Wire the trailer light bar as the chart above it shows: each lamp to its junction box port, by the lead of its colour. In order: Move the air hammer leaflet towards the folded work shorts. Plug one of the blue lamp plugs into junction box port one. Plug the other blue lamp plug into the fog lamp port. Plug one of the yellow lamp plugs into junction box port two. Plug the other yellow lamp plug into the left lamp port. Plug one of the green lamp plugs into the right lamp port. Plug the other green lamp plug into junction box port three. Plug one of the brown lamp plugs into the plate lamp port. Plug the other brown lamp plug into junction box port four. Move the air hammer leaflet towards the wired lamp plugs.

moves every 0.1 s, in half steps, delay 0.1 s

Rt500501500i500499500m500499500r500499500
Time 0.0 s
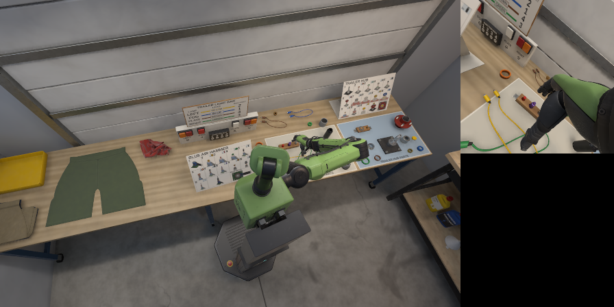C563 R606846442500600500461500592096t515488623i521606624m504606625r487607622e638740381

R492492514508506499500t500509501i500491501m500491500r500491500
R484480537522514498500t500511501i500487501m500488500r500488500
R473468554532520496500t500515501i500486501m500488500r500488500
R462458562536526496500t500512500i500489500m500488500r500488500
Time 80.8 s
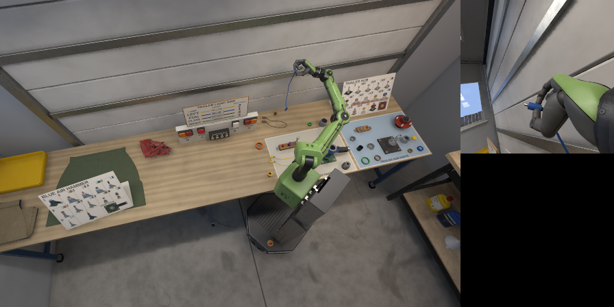C563 R591771537405516471468437571003t518534606i519557608m507545563r490543556e665808471

R461482466499490518500t502517490
R483490485t501515491i503485490
Rt501510494i502489493m500500499r500501499
R502500500500500502500t500507496i501492496
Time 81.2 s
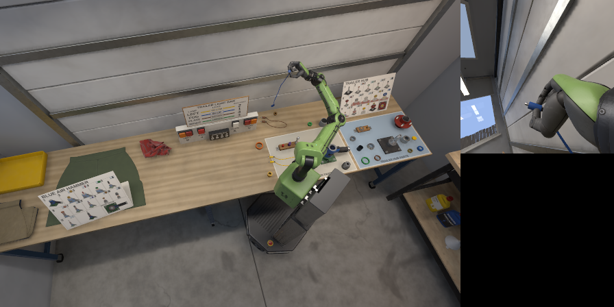C563 R583767530406503465472434569002t519534606i519557608m507545563r490543556e663815473

hold
hold
hold
R500492498e500490500
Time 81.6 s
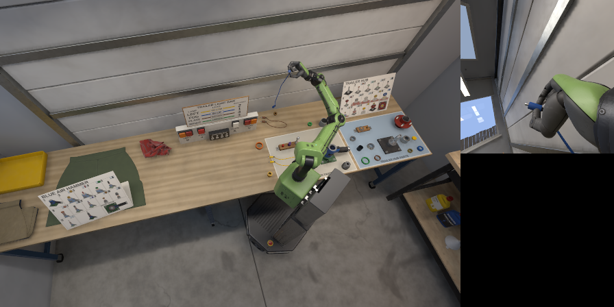C563 R583767530407502465472433569003t518534606i518558608m507545562r490544555e663816474

R500478498e500476500
R500462498e502462500
R498448500e502452498
R498446500e502450498
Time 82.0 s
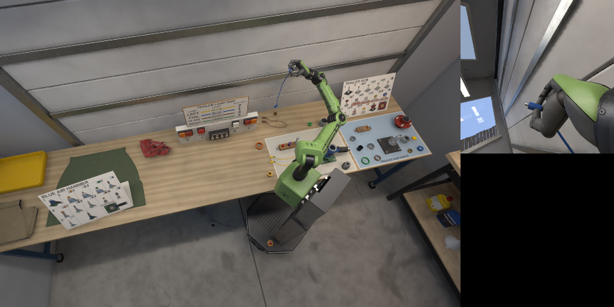C563 R583763530406502465472433569003t518534606i518558608m507545562r490544555e663812473

R498450500e502452500
R498452502e500452500
R498452502e500454500
R498454500e500454500
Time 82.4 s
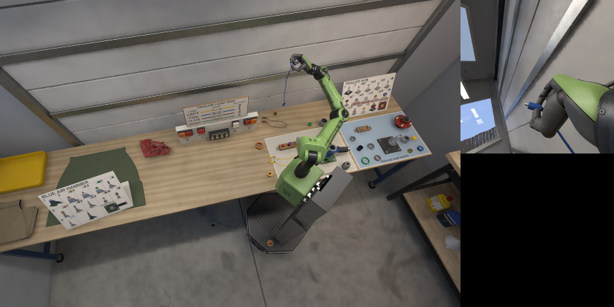C563 R583752530406502465473433570003t518534606i518558608m507545562r490544555e664801473

R498458500e500456500
R498470500e498462502
R500486502e498480500
hold
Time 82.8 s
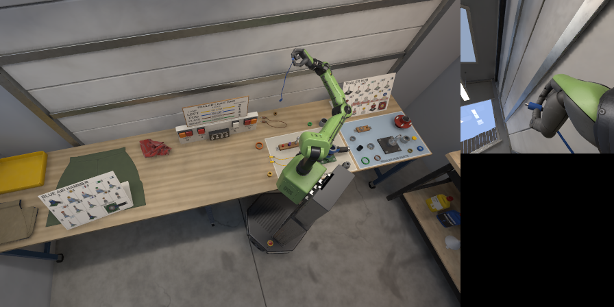C563 R583743530406502465472433569003t518534606i518558608m507545562r490544555e663792474

hold
hold
hold
hold
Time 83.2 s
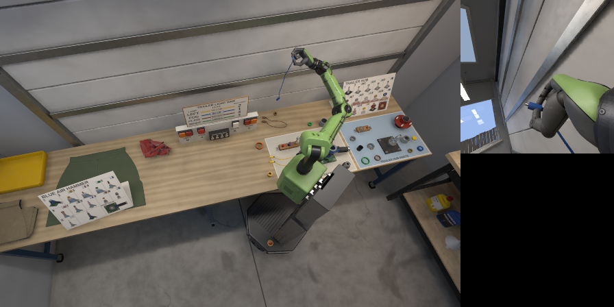C563 R583743531406502465472433569003t518534606i518558608m507545562r490544555e663792474

R498498498 B499500499
B496500499
B489500499
B482500498
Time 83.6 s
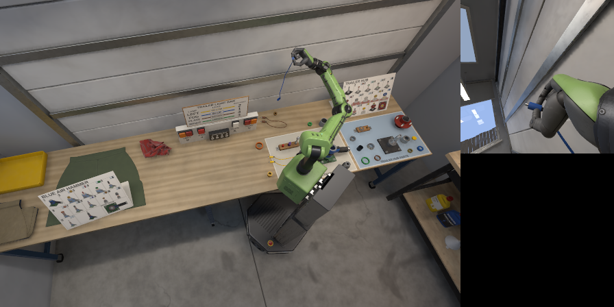C563 R583743530407502465472433569003t518534606i518558608m507545562r490544555e663792473

B475500494
B469501491
B462501490
B456501490
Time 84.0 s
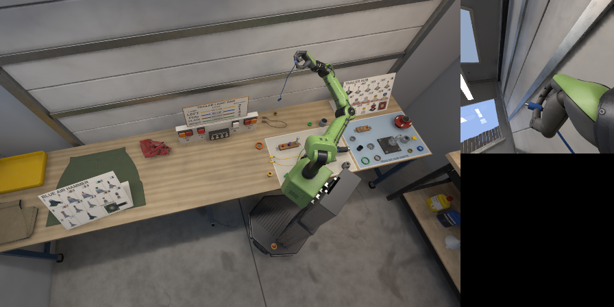C563 R586743525407502463471433569003t518534606i518558608m507545562r490544555e669792468

B451502492
R501498496 B446502492
B441502494
B437502496
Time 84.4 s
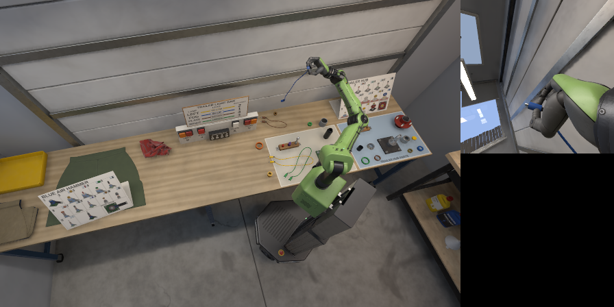C563 R604743510407502464472433569003t518534606i518558608m507545562r490544555e685792454

B433502496
B430502498
B427502500
B426502501
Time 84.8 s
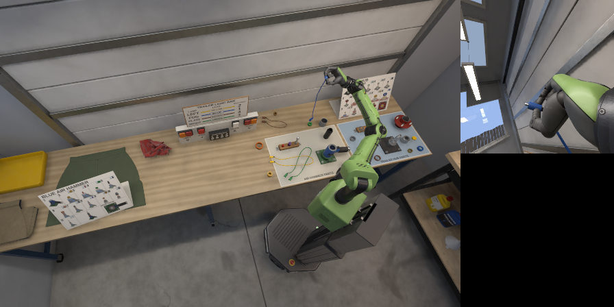C563 R626743491406502465473433569003t518534606i518558608m507545562r490544555e707792434

B425502502
B425501503
B425501504
B426501503
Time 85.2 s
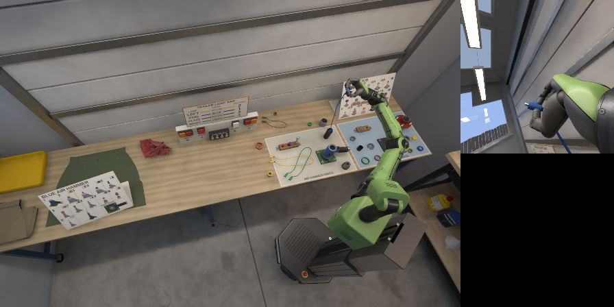C563 R647743472406502465473433569003t518534606i518558608m507545562r490544555e730792412

B428501502
B430501503
B432501503
B436501502
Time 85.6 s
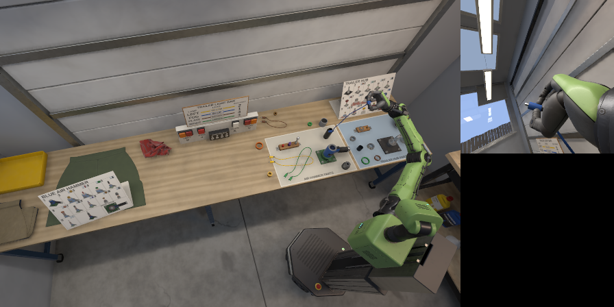C563 R672743448406502465473433569003t518534606i518558608m507545562r490544555e752792391

B440501502
B444500503
B449500503
B455500502
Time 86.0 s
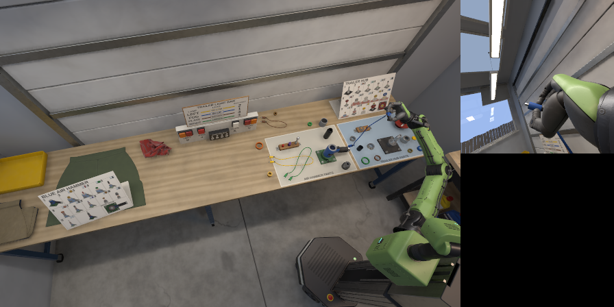C563 R691743431406502465473433569003t518534606i518558608m507545562r490544555e771792374

B461500501
B467500502
B473500502
B480500502
